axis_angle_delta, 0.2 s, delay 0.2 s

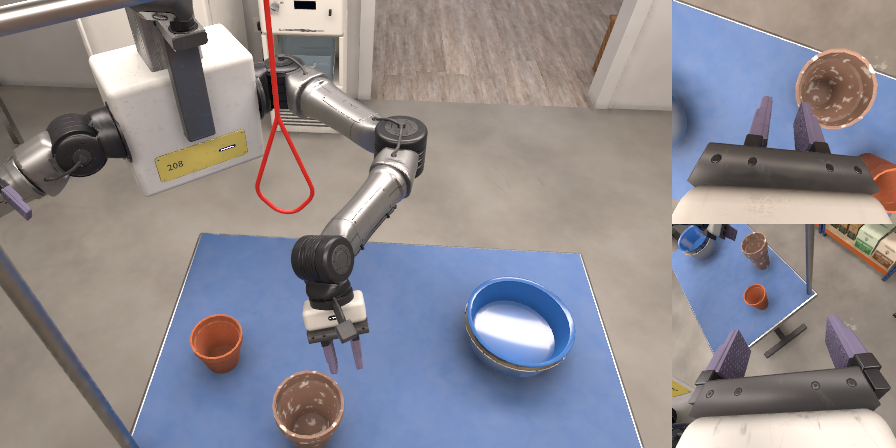R 310 -388 338, 73 38 -57, 42 -90 -6, 94. L 683 13 161, 54 -9 -83, -41 -90 -17, 30. Base. Camera 1053 -220 924, -60 35 -72, 51 86 0

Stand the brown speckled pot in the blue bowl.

right position: 0.0 0.0 0.0
left position: -0.9 -10.0 -0.4; rotation: -0.78 -0.29 -0.55 8.3
base: 0.0 0.0 0.0
